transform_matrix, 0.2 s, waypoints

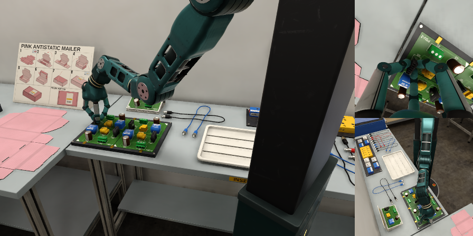R 633 11 43, 5 3 -100, -87 -50 -6, 11, tips 0 -16 152, 11 6 151, -11 6 151. Base. Camera -211 431 534, 60 -64 -49, -73 -68 -1
matrix: 0.498 -0.865 0.054 0.633 -0.867 -0.497 0.029 0.011 0.002 -0.062 -0.998 0.043; gripper: 0.011; thumb: 0.000 -0.016 0.152; index: 0.011 0.006 0.151; middle: -0.011 0.006 0.151
base: 0.000 0.000 0.000

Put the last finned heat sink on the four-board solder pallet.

matrix: 0.498 -0.866 0.047 0.633 -0.867 -0.499 0.004 0.011 0.020 -0.043 -0.999 0.040; gripper: 0.000; thumb: 0.000 -0.003 0.146; index: 0.009 -0.001 0.147; middle: -0.010 0.000 0.149
